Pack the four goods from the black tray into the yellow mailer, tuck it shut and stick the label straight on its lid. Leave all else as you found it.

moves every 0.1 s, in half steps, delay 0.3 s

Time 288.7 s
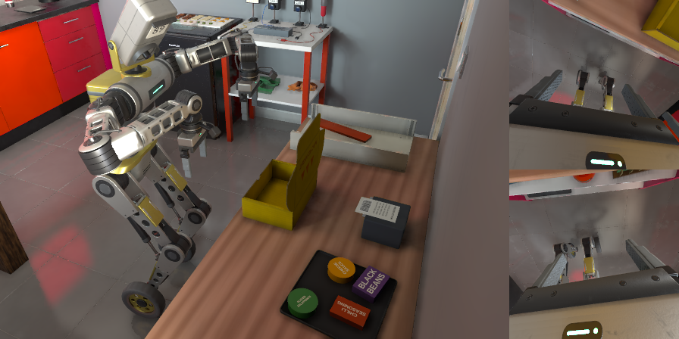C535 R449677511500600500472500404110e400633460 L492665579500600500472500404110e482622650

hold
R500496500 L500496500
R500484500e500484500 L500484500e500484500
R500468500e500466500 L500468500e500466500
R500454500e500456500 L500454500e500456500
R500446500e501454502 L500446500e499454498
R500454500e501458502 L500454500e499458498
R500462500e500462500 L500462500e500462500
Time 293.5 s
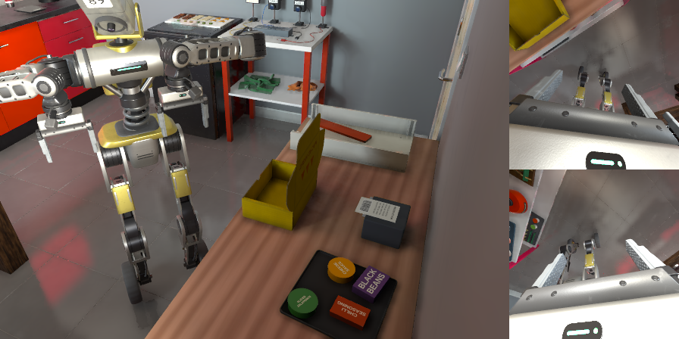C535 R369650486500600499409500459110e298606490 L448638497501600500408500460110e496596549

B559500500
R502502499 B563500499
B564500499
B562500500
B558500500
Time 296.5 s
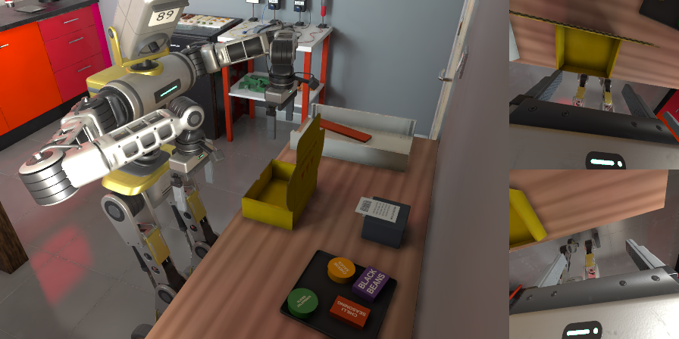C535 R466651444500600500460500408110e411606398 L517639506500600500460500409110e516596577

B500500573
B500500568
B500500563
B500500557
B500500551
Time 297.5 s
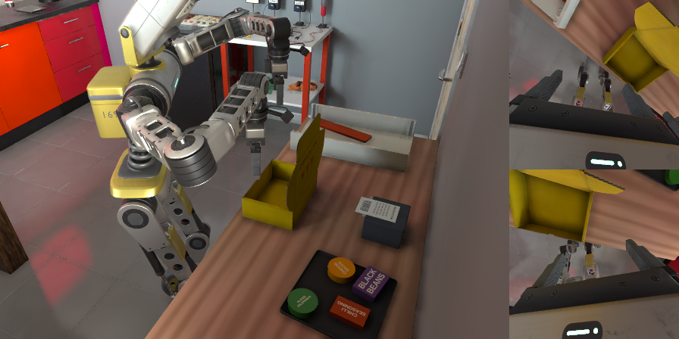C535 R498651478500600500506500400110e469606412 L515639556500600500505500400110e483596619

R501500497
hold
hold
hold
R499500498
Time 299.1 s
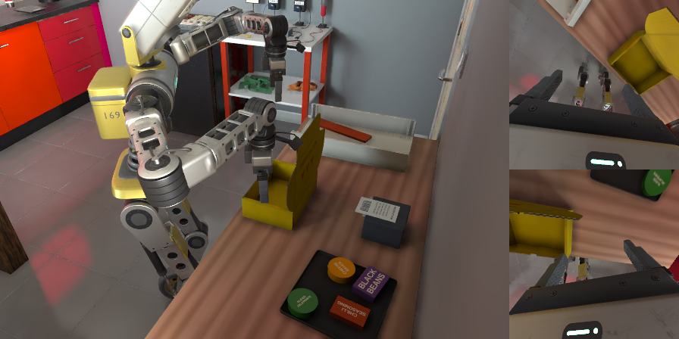C535 R504661451506600498492498400097e448613402 L514639560500600500509500400110e479596622

R562528413496520493494
R572526419498518492500
R577526424498518492495
R579528429498520492500
R581532432498520492497e552500515
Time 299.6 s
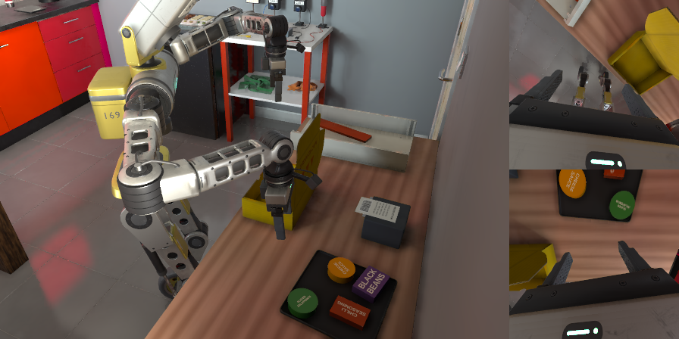C535 R517669426512599494474498404085e445615401 L514639560500600500509500400110e479596622

R581538435498520492500e558500518
R577544437497522490500
R569546444497522490500
R558546452498518492500
R543536467499514494500
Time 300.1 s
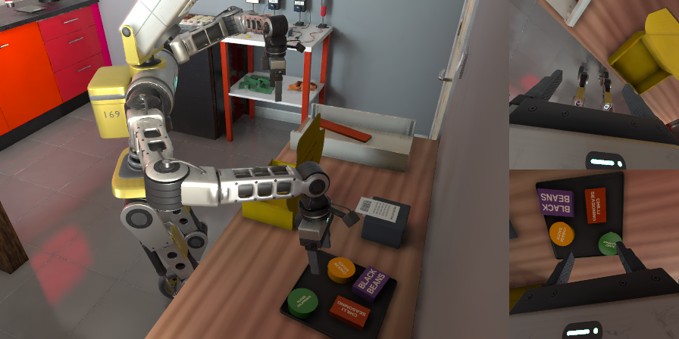C535 R538679406516598490456498410077e459616406 L514639560500600501509501400110e479596622

R529522482500508496500
R515510494
R506504499499502498500
hold
hold
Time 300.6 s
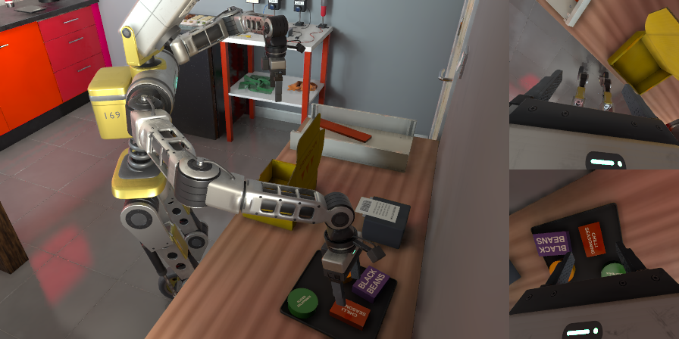C535 R549688396520597487445500416077e468619411 L514639560500600500509500400110e479596622

hold
hold
R501508502
R501518502500498500497
R501536502
R502548504500498500497
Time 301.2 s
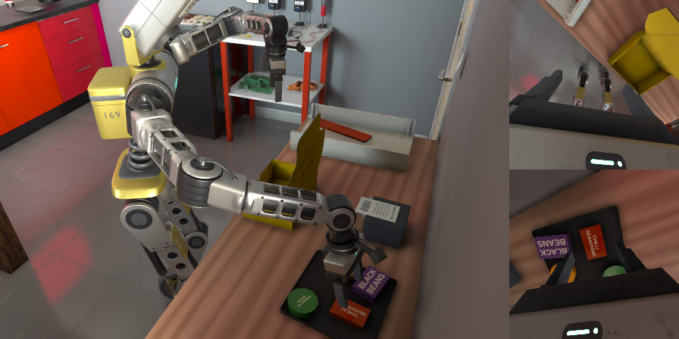C535 R550688396520597486444500417077e469620411 L514639560500600500509500400110e479596622

R504554503500496500500
R505552502500496500497
R504546500
R504538500500500500497
R504528498
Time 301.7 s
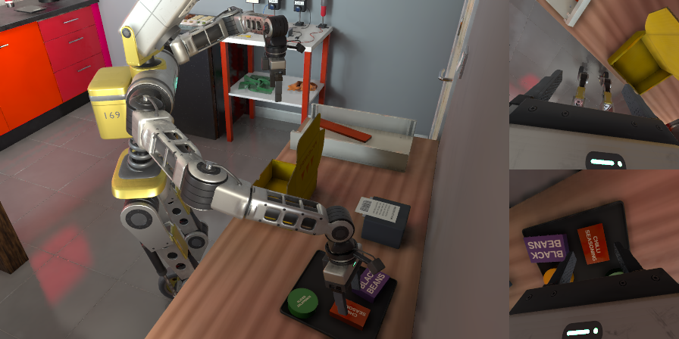C535 R550700397520597487447500415068e472625414 L514639560500600500509500400110e479596622

R502520499
R500510500
hold
hold
R499500498500500500497
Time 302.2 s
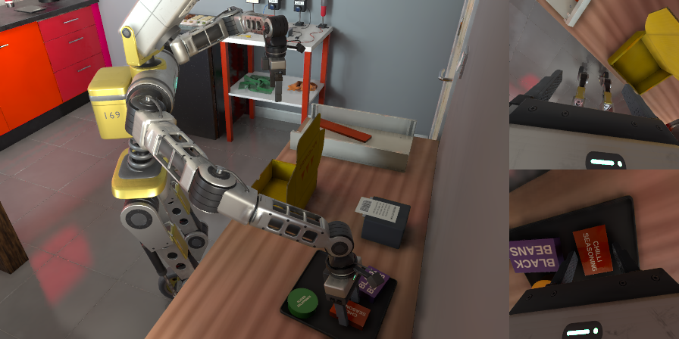C535 R551708397520597487447500415065e474628416 L514639560500600500509500400110e479596622

R500500500500500500496
hold
R500500500500500500497
hold
R500500500500500500497
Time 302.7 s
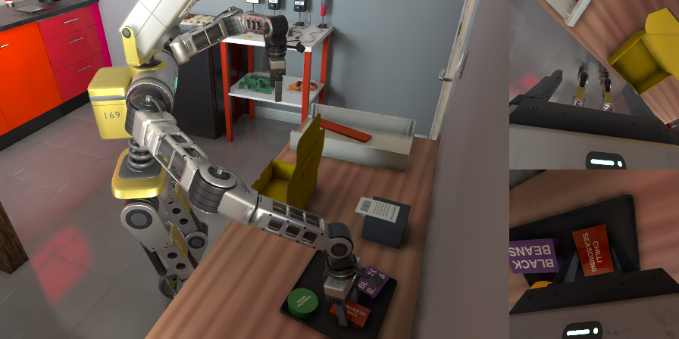C535 R551708397520597487447500415061e474628416 L514639560500600500509500400110e479596622

hold
R500500500500500500497
hold
hold
hold
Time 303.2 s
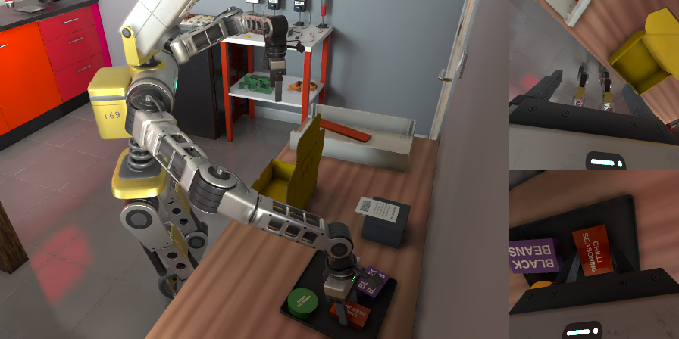C535 R551708397520597487447500415053e474628416 L514639560500600500509500400110e479596622

hold
R500492500
R498482501
R495462503500502500500
R489442509500504500500
R477428517500512500500
R466424526500520500500
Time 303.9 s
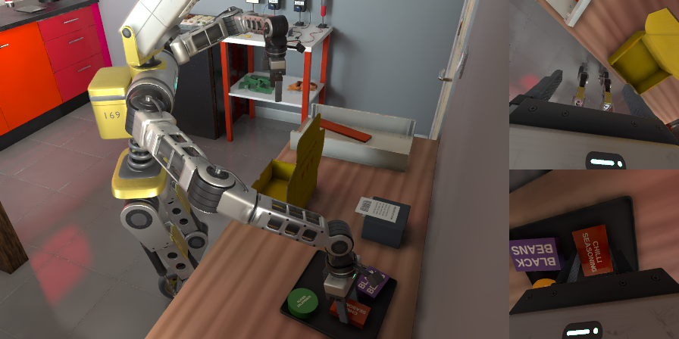C535 R551704397520597487446500416053e472626415 L514639560500600500509500400110e479596622

R452430533502528499500
R444438543502534499500
R434448550500536500500
R426456557501536502500
R423466563501536502500
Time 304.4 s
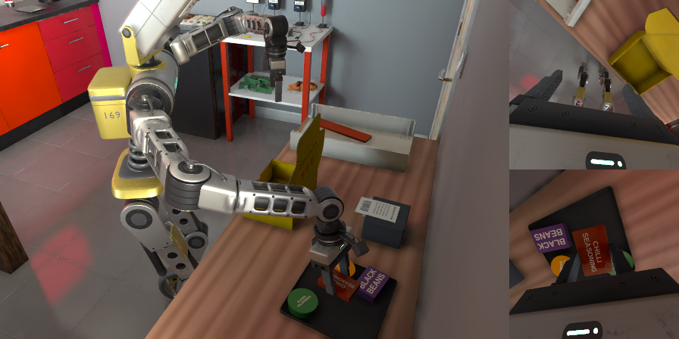C535 R540685404518597483430501428053e460618406 L514639560500600500509500400110e479596622

R421470569501536502500
R421476573501536502500
R423480576501536502500
R428484581501534502500
R434484587501534502500
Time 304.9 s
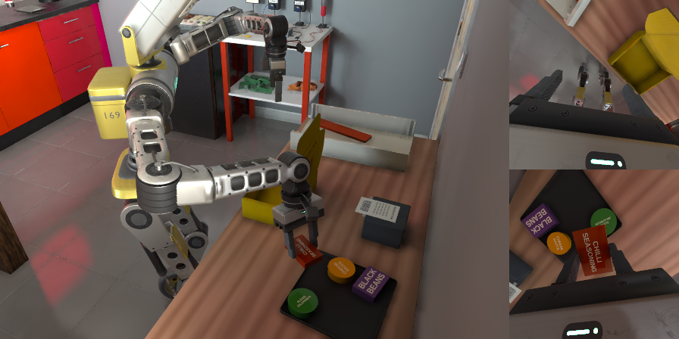C535 R520676422511597478411500455053e449616402 L514639560500600500509500400110e479596622

R442486594501534502500
R451488598501534502500e550492516 Le500500500
R461492604501536502500
R473496604501536502500
R484506607501536502500
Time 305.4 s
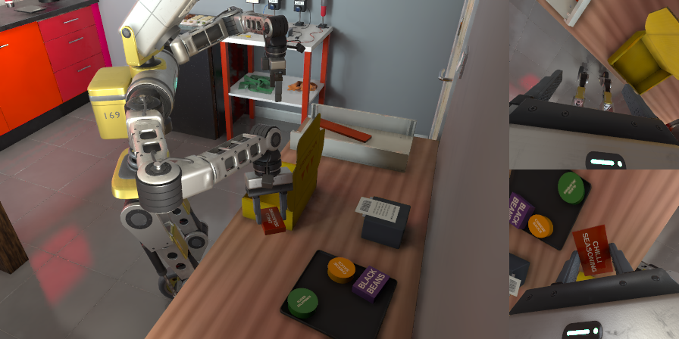C535 R503672445504597476401500485053e454615404 L514639560500600501509501400110e479596622

R494514609501536502500
R502522606500536500500e594504571
R509532603502534499500e583512580
R514540595502532499500e570520578
R514548588500530500500e559532577
